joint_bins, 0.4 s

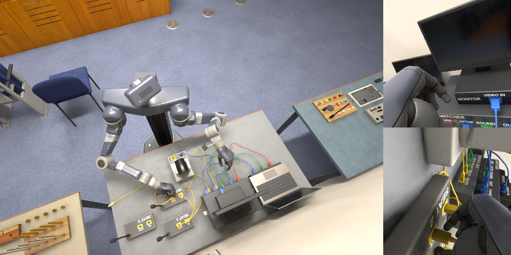R joints 19 58 -87 82 58 -26 -68, 547 126 59, 77 28 -57, -36 93 -2, 15, tips 15 26 125, 15 69 126, 7 43 73, -10 40 62, -22 39 58. L joints 95 72 -48 121 51 -89 56, 412 471 315, 47 2 -88, -61 -72 -34, 16, tips 15 -25 124, 16 -69 125, 6 -43 74, -10 -40 66, -22 -39 59. Torso joints 550. Base. Camera 687 261 1477, -43 2 -90, 4 100 0

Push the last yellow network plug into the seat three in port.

134 127 131 143 118 118 138 39 128 128 128 128 128 128 128 128 128 128 128 130 128 128 129 128 128 128 128 128 128 128 45 128 128 128 128 128 128 128 128 128 128 128 128 128 128 128 128 128 128 128
